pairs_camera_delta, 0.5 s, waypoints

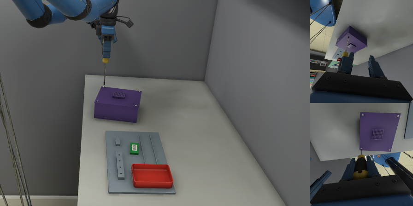R -199 -204 1694, -10 90 43, 17 44 -88, 32. L -198 -269 1782, 33 94 -7, 82 -25 52, 44. Base. Camera 735, 11 -91 -40

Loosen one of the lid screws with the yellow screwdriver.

R: position x=-1 y=+1 z=-2 rotation rx=-6.4 ry=+58.6 rz=+27.5 grip=-32 | L: position x=+0 y=+0 z=+0 | base forward=+0 left=+0 turn_left=+0.0
